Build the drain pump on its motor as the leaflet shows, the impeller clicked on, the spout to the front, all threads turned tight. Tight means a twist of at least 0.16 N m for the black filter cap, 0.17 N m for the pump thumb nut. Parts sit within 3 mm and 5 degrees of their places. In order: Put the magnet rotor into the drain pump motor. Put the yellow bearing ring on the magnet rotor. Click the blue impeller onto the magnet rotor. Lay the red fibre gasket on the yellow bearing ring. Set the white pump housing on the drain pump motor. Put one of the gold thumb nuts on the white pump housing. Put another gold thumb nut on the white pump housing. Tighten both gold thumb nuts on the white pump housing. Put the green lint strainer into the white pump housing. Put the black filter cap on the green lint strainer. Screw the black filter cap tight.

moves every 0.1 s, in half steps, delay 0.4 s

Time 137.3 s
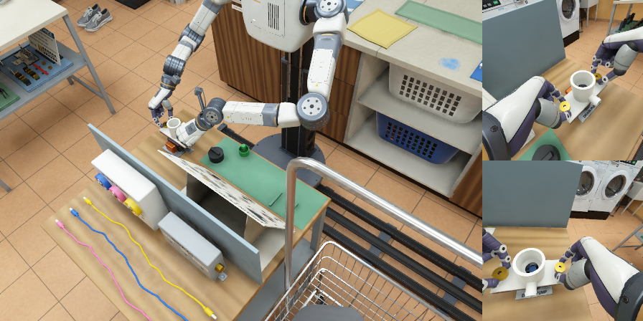C552 R407766504514590459406500467010t514529624i516563625m507545563r490541556l478542551e429748612 L430766484484591539592499539009t516470624i515436625m507455563r490459557l479459552e541713457

R502500498500542500500 L496500501502544500500
hold
hold
hold
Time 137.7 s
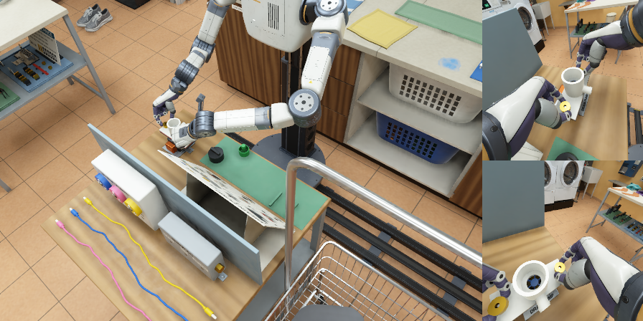C552 R407766505495590457401500512010t515529624i516563625m507545562r490542556l478542551e440755600 L430766483502591542600500496010t516470624i515436625m507455563r490458556l478458551e534711458

hold
hold
hold
L502498500
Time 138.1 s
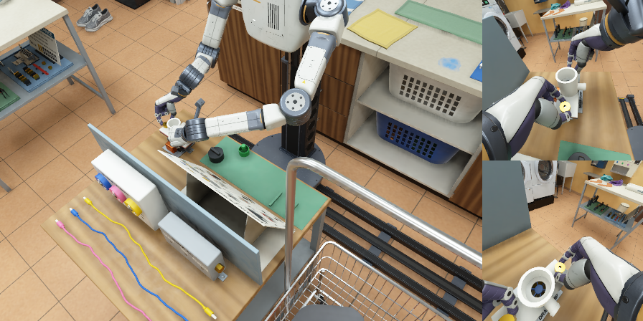C552 R407766505487590459405500530010t514529624i516563625m507545562r490542556l478542551e445756593 L430766483510590542597500477010t515471624i515436625m507455563r490458556l478458551e528712461

hold
hold
Rt504514496i501490497r500501500l500500499 L500500498
hold
R498500500502492500500t503508498i501494498 L500500498500492500500t500493498i501507498
